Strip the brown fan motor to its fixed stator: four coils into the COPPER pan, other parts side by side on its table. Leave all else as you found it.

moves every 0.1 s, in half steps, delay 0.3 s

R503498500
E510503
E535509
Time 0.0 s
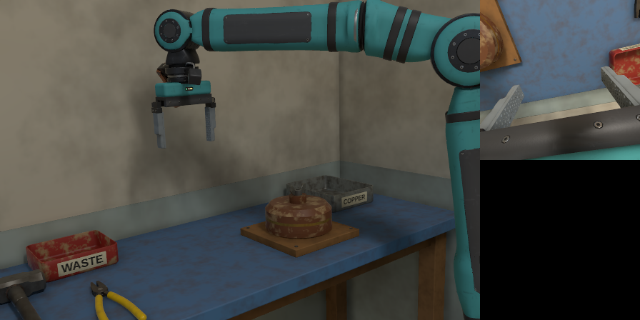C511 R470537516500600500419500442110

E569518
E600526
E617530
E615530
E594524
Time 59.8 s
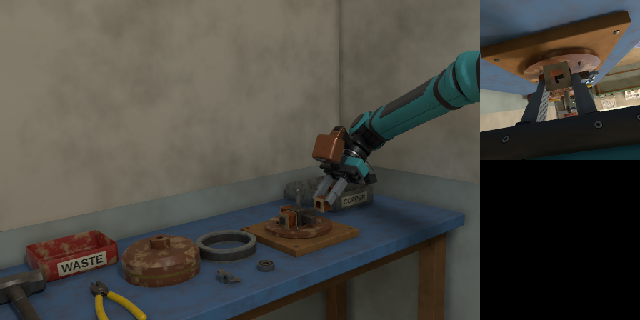C511 R547580547438565455559500419032

R504498589502578501500
R506500596502586501500
R506500600502588500500
R509502600502590500500
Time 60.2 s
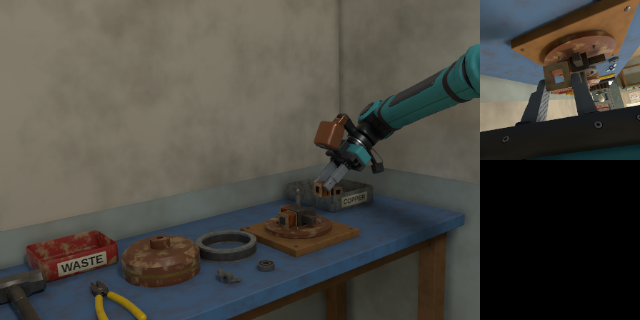C511 R548574556429565472536499407032

R510500600502590500500
R514502599502590500500
R516502595501588498500
R517500591504584498500
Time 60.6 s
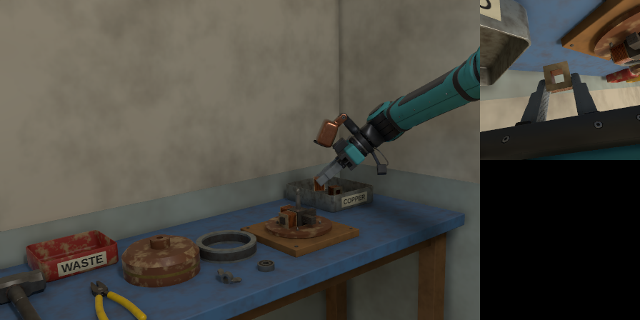C511 R549575574424565511485499401032

R515498576503572498500
R513496562504560499500
R511496552503550500500
R510498544503544500500
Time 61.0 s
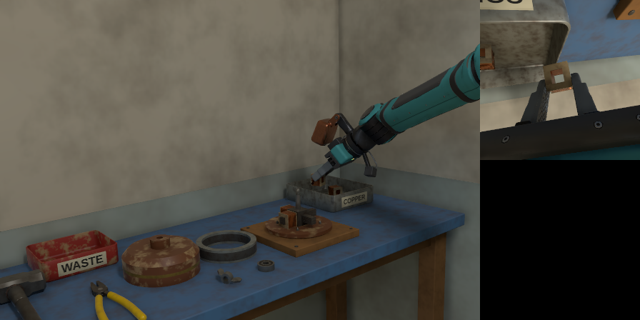C511 R551576589438566544441499419032

R508498537502536501500
R507496523502524501500
hold
hold
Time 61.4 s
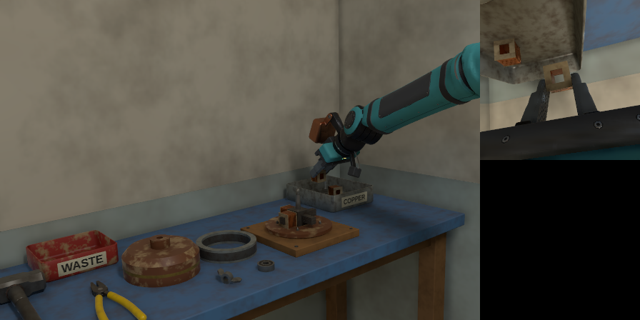C511 R554576602461565565415500448032

R501498498
hold
hold
hold
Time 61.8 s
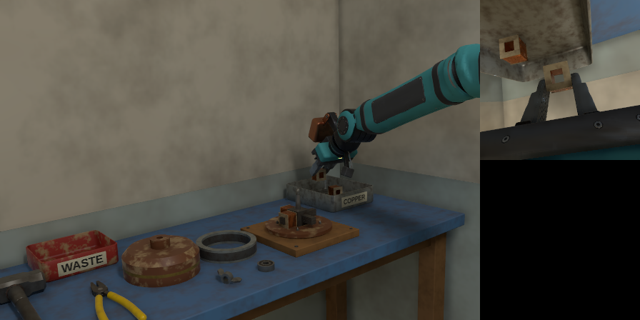C511 R554576605467565569410500457032

R503516499
R503538499
R503564499
R503570499502498501500
